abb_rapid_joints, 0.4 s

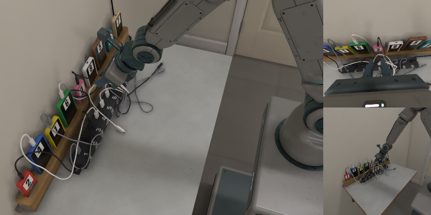R joints 0 26 -1 120 -11 -7 9, 634 -1 177, 65 1 -76, 2 -100 0, 21. Torso joints 523. Base. Camera 281 528 891, 18 -55 -81, -95 -31 -1
MoveAbsJ [-0.1,26.4,-0.7,119.8,-10.5,-6.9,9.5], vmax, fine, tool0;
g_MoveTo 21.0;
Set_torso [523.2];
Set_base [0.0,0.0,0.0];

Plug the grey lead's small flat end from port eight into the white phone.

MoveAbsJ [0.0,20.0,1.4,126.8,-10.0,3.4,10.0], vmax, fine, tool0;
